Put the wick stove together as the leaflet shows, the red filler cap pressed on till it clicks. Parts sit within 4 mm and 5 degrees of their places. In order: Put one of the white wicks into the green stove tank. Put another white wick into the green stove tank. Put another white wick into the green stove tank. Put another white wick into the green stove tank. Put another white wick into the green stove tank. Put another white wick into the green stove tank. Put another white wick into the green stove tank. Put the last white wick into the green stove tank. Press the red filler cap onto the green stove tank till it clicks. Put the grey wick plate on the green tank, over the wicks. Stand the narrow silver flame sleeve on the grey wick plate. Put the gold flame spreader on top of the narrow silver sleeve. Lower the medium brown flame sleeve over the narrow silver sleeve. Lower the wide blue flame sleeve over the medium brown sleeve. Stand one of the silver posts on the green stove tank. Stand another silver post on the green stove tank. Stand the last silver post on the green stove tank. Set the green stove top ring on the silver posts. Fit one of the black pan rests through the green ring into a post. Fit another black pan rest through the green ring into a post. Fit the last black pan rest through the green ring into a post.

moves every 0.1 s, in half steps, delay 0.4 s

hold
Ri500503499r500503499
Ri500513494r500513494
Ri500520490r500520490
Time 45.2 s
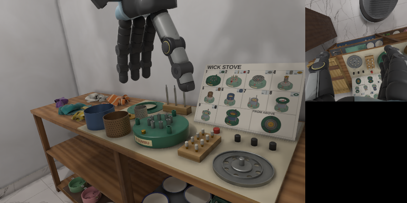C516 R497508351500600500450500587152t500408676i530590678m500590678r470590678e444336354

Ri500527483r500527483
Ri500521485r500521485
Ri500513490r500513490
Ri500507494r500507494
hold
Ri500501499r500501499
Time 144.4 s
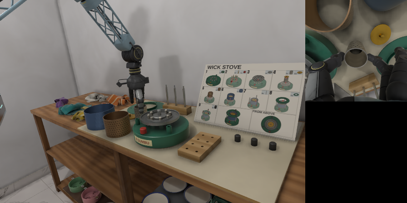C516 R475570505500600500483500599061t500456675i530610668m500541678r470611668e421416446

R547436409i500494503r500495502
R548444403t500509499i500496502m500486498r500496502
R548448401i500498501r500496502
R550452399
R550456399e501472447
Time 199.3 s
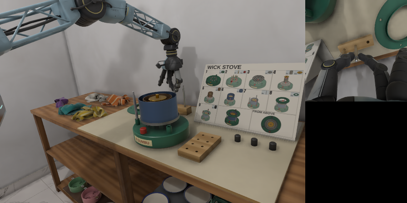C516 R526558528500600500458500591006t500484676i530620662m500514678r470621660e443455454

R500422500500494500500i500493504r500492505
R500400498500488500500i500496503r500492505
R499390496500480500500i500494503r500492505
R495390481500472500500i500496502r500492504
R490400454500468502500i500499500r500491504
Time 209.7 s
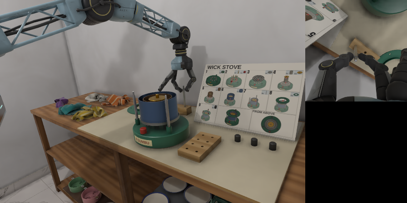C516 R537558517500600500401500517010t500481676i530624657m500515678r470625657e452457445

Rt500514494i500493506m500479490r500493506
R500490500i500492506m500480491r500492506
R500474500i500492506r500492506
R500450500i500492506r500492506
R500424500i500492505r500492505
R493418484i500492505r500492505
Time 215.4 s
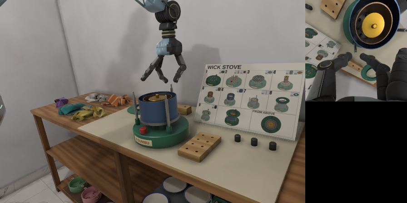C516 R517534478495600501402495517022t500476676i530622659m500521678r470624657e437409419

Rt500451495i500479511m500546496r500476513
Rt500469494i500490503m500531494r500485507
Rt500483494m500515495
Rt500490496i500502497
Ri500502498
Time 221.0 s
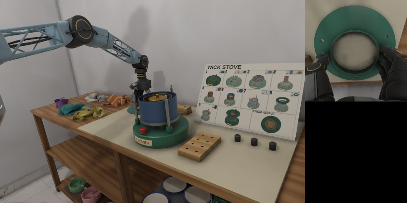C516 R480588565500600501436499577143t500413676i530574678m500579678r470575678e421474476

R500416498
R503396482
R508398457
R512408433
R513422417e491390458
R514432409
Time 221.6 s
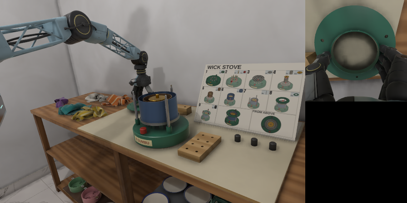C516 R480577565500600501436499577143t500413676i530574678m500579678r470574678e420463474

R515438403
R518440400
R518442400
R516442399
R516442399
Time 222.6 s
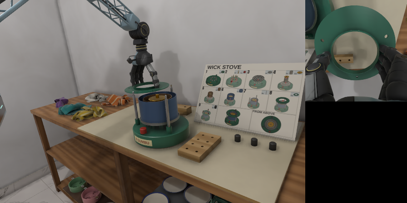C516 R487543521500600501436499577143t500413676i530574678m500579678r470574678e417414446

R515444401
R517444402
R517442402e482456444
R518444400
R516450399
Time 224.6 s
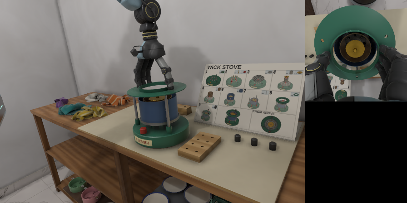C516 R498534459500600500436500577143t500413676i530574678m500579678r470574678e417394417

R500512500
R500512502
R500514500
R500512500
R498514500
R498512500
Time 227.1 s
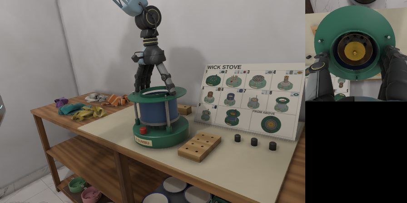C516 R498540459500600501435500576152t500406676i530591678m500590678r470591678e420396418

R500480500
hold
R500498500
hold
hold
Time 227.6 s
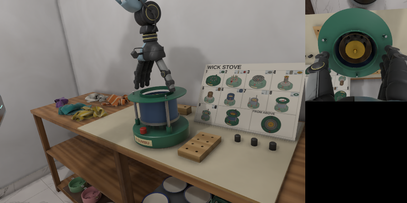C516 R498535459500600501435500576152t500407676i530591678m500590678r470591678e418394416

Ri500502499r500502499
Ri500511495r500511495
Ri500520490r500517491
Ri500519489r500522487
Ri500516489r500521487
Ri500515489r500517487
Ri500511491r500510492
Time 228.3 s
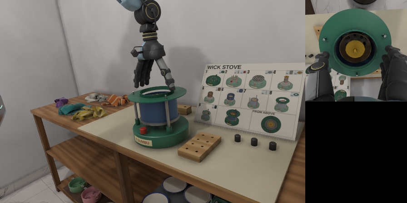C516 R498535459500600501435500576152t500407676i530598675m500590678r470597675e418394416

Ri500507494
hold
R500494500t500504500m500496500
R500486500t500507500m500492500
R500468500500502500500t500510500m500490500
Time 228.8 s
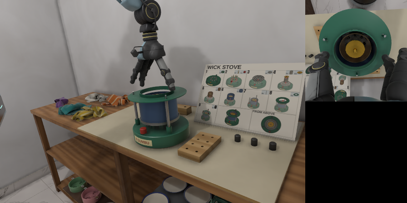C516 R498535459500600501435499576152t500407676i530622659m500590678r470624658e418394416

R500450500500504500500t500510500m500490500
R513444494500506500500t500510500m500490500
R538452482500506500500t500508500m500490500
R562476470500508500500t500507500m500490500
R575500465t500506500m500489500
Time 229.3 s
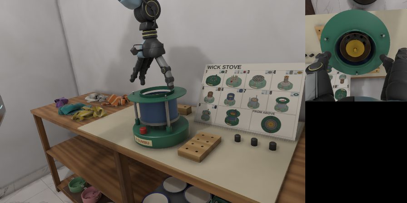C516 R498532459500600501436500576144t500414676i530621661m500582678r470625657e417393415

R577516465500506502500t500507499m500489500
R577522465t500507499m500489500e552536507
R577526465500504500500t500508499m500489500
R575528465500504498500t500508500m500489500
R573528466500506498500t500509500m500489500
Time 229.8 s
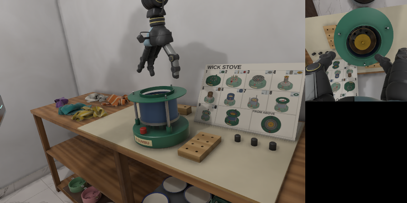C516 R509523454500600501440499580115t500427677i530621661m500566678r470625657e419393412

R573528464500506498500t500509500m500489500
R575528465500506498500t500510500m500489500
R575528465500504498500t500509500m500488500
R575528465500504498500t500509500m500488500
R573528466500504498500t500510500m500489500
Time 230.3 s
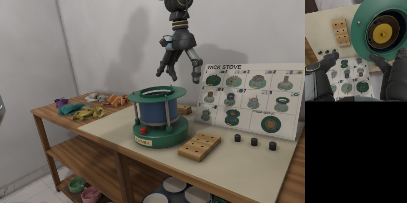C516 R530530445499600501444499583084t500439676i530621661m500547678r470625657e436405413

R573530466500506498500t500511500m500495500
R573532464t500512500m500496500
R571538466500506500500t500512500m500498500e552564495
R568544469t500512500
R559554474500506498500t500502500i500504497m500495499r500499501
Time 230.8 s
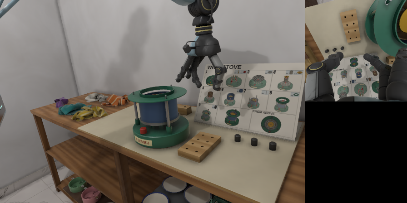C516 R549537436499600501447499585054t500453676i530621661m500530678r470625657e450418410

R551564477498506498500t500508498i500501499m500485496r500495505
R538572480500506498500t500503500i500503497m500501500r500501500
R526582488500506498500t500503499m500501500r500501499
R513586494500506498500t500501501m500508502r500502498
R502586500500506498500
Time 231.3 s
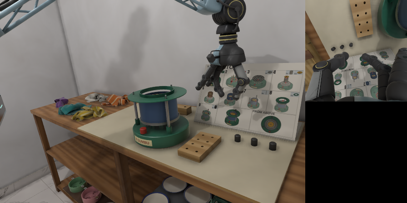C516 R566549428499600500451499587036t500466676i530622659m500525678r470624657e463436408

R500582502500504498500i500501499r500503497
R500574500500504498500t500501500
R498560498
R498540500500502498500
R500520500e501512508
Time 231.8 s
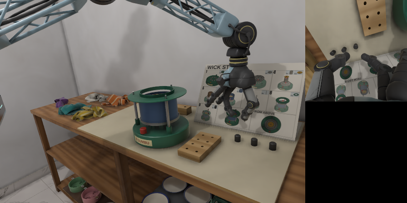C516 R571569426499600500456499590034t500469676i530624657m500526678r470622659e470450408

R500506500
hold
hold
hold
R500514502
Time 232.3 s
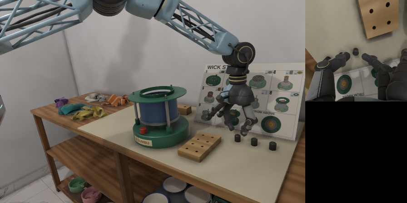C516 R571581426500600500458500591034t500470676i530625657m500527678r470622659e472455409

R500526502
R500534500
R500532500
R500520500
hold
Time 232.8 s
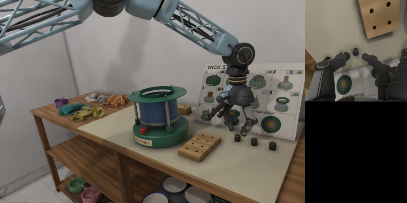C516 R571582426500600500458500591034t500470676i530625657m500527678r470622659e472457409

hold
hold
Rt500504500m500497500r500502498
Rt500507500m500495500
Rm500495500
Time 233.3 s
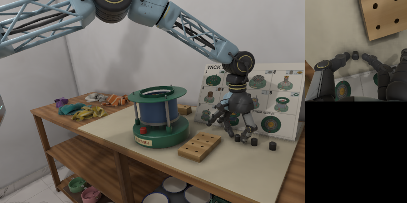C516 R571588426500600500458500591034t500470676i530625657m500527678r470622659e473459409

Rt500505500m500495500r500503497
Rt500502500m500495500
Rm500499500
Rt500507498i500497502m500491497r500503498
Rt500514494i500493506m500480491r500499500
Rt500520491i500492506m500471486r500495504
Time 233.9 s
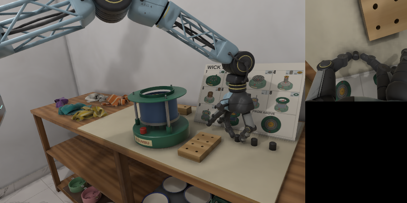C516 R571588426500600500458500591021t500477676i530625657m500521678r470621660e473459409

Rt500518493i500492506m500473488r500492506
R500490500t500518493i500492506m500472487r500492506
R500476500i500492505r500492506
R500448500i500492505r500492505
R500416500i500492505r500492505
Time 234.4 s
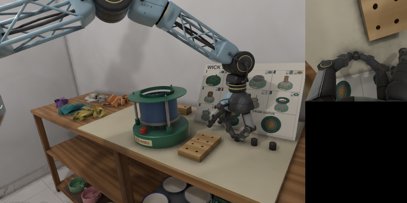C516 R571588426500600500458500591015t500479675i530617662m500518677r470618662e473459409

R500392502i500493504r500492505
R495384505i500493504r500492504
R485388516502500502500i500493504e469434505
R470394529
R454406543i500494503r500495502
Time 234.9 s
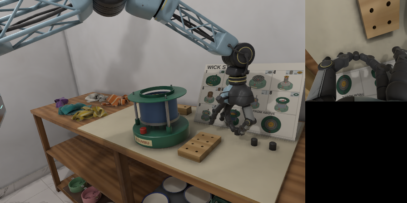C516 R571578426501600500458500591015t500480675i530607670m500518677r470607670e471453409

R442420553
R434432563
R429442571502500502500
R424448574
R424450572e441448532
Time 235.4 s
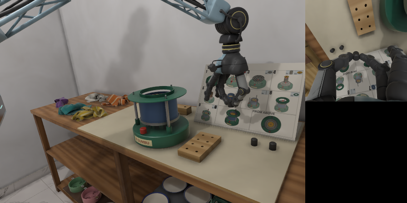C516 R565551432500600501457499591015t500480675i530597675m500518677r470598675e462434410

R424450574e441452534
R424450574e442454528
R424450572e443456522
R424450572502500502500e444460520
R422454574
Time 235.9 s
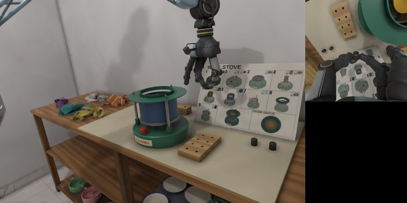C516 R547536449500600502457498590015t500480675i530595676m500518677r470595676e447418417

R422460575
R432490565
R449532548502500502500
R471560527
R490556510
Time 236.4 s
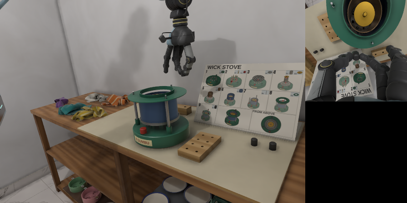C516 R525523469499600503457497590015t500480675i530595676m500518677r470595676e429405423

R498536502
R500516500
hold
hold
hold
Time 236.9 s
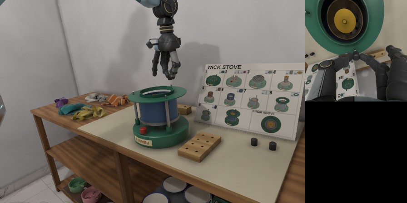C516 R516530478498600503458496590015t500480675i530595676m500518677r470595676e428406427

hold
R503504496
R503508494
R503512494
R501512496
R500514498
R500516500
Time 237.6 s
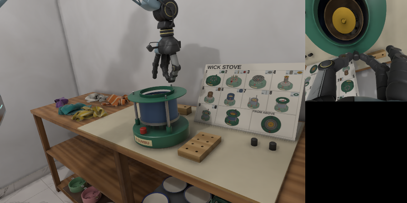C516 R516533478498600504457496590015t500480675i530595676m500518677r470595676e429408427

R500518500
R500518500
hold
hold
hold
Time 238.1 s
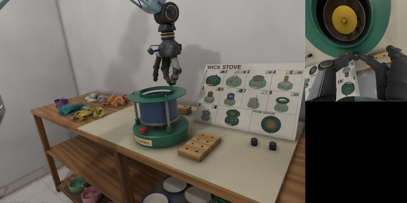C516 R517537477498600504457496590015t500480675i530595676m500518677r470595676e430409428

hold
Rt500513495m500479491
Rt500504499m500492498
Rt500499500m500500501
Rm500501500
R500502500
Rt500499500m500500499
Rt500497499m500502499
Rt500493500i500510495m500506500r500510495
Rt500493500i500519489m500507500r500519489
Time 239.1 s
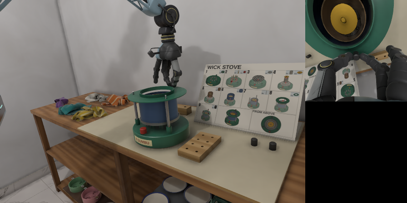C516 R517538477498600504457496590019t500478675i530595676m500521678r470595676e431409428

Rt500495501i500520488m500505501r500520488
R500496500t500498501i500518488r500518488
R500484500i500512491r500512491e493496503
R500466500i500508494r500508494e488488498
R498434500e479476490
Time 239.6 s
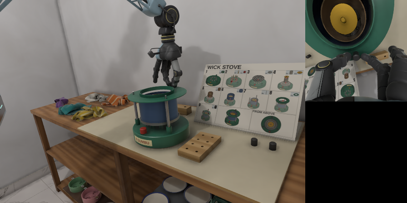C516 R517539477498600504457496590030t500472675i530604672m500526678r470604672e431410428

R503412494r500502498e478472484
R525418476
R549450454
R568494437498502502500
R575528430
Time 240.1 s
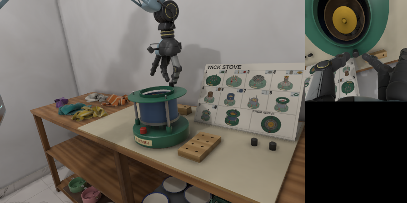C516 R517530477499600504457496590034t500470676i530624657m500528678r470624657e427405426

R573548430498500500500
R574554428
R572554427
R571554429e555548485
R571556431498500498500e553550485
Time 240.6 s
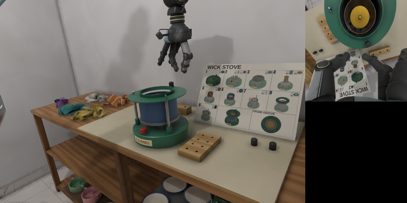C516 R530524464498600503458496591034t500470676i530624657m500528678r470624657e436409421

R573554434e554554481
R573554430i500500499
R573554430
R571556431i500501499
R571556431498500498500
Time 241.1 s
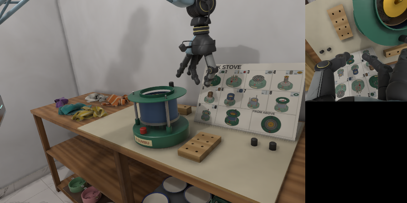C516 R547537448498600502458497591034t500470676i530624657m500528678r470624657e448419417

R571558431
R569560433
R564568438
R556578445
R539590464499500496500
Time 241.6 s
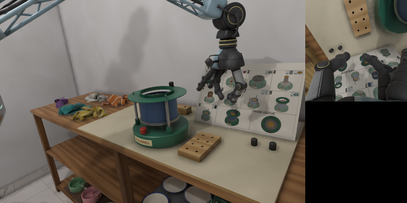C516 R566551431498600501458498591034t500470676i530625656m500528678r470624657e463436409

R520596481e520564500
R505576497e510544510
R500552500
R500524500
hold
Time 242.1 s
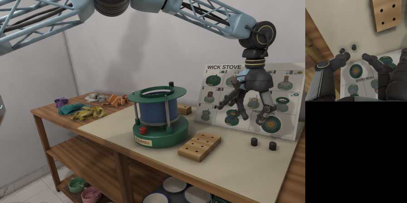C516 R581569416499600501458499591034t500470676i530625657m500528678r470624657e475458401

R500498502
hold
hold
R500512500
R500524502
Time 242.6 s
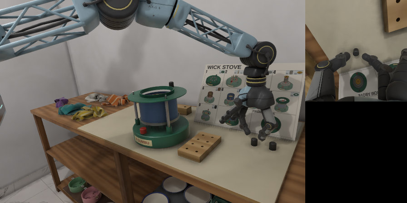C516 R582581416500600500458500591034t500470676i530625657m500528678r470624657e477465402

R500534502
R500530500
R500520500
R500506500
hold
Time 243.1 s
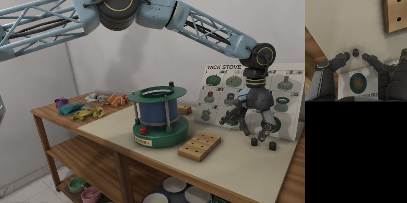C516 R582584416500600500458500591034t500470676i530625657m500528678r470624657e477468402

hold
hold
Rt500502500m500498500
Rt500505500m500494500
Rt500505500m500491500
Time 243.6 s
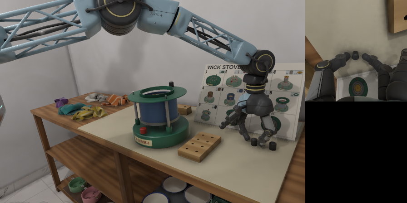C516 R582587416500600500458500591034t500470676i530625657m500528678r470624657e478469402

Rt500505500m500495500
Rt500505500m500494500
Rt500501500m500499500
Rt500505498i500497502m500490496r500498502
Rt500513495i500493506m500479491r500494505
R500498500t500518492i500493506m500472487r500493506
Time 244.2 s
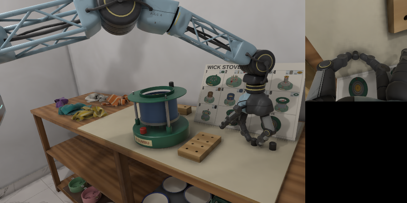C516 R582587416500600500458500591020t500476676i530625657m500520678r470624657e478469402

R500482500i500492506m500474488r500492506
R500462500500502500500t500518493i500492506m500474488r500492506
R500428500i500492506r500492506
R498404500500504502500i500492505m500473487r500492505
R496386501500504502500i500492505r500492505
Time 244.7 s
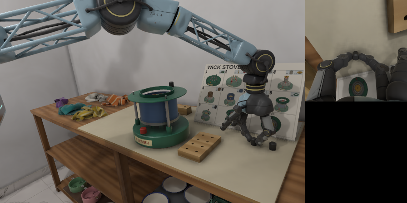C516 R582587416500600500458500591016t500478675i530617663m500517677r470617663e478469402

R489384506502506502500i500492505r500492505
R471388515502506500500i500492505r500492505
R451398524500506500500i500493504r500492504e451400522
R427414534500506502500e440396530
R416430540500506502500e436400529
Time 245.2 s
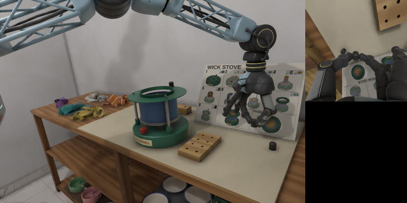C516 R581563416500600501461499592015t500478675i530605672m500517677r470605671e474453401

R405446542m500473488r500497501e430402526
R401452543500504502500e428410526
R396458547500506502500e426418526
R398460547e427424522
R398460547502504502500e425430519
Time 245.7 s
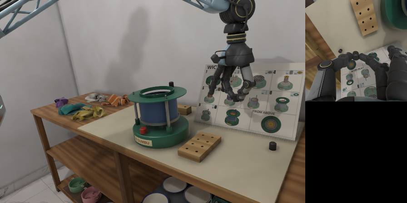C516 R563543424501600501465499594015t500478675i530598675m500517677r470596675e458427407

R398460547502504502500
R396460547500506502500
R398460547500506502500
R398460547
R399460545499504504500
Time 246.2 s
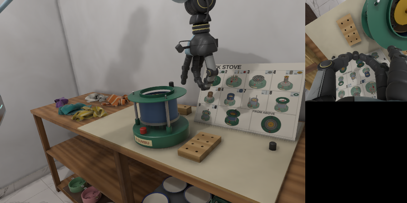C516 R540533435501600502469498595015t500478675i530598675m500517677r470595676e442410411

R398460547500504502500
R398460547502506502500
R398460547t500517494i500499500m500474488
R401460545500504502500
R398464547500504502500e428466495
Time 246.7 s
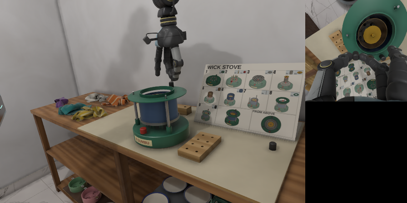C516 R511523448500600503473498596015t500478675i530598675m500517677r470595676e418392412

R398472549500506502500t500516494i500498501
R401498545500506502500m500475489
R414530540502506502500
R447568525502506502500t500515494m500476489
R478590510502506502500
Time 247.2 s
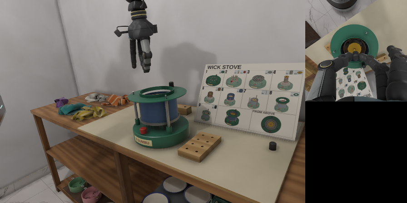C516 R485513460500600503478497597015t500478675i530597676m500517677r470595676e399382410

R498582500
R500556498
R500524498
hold
hold
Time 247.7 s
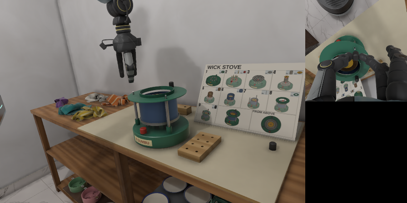C516 R473529465499600504483496598016t500478675i530595677m500517677r470595676e399384415

hold
R502504498498500500500
R504510499
R502514498
R500512498
R500514498
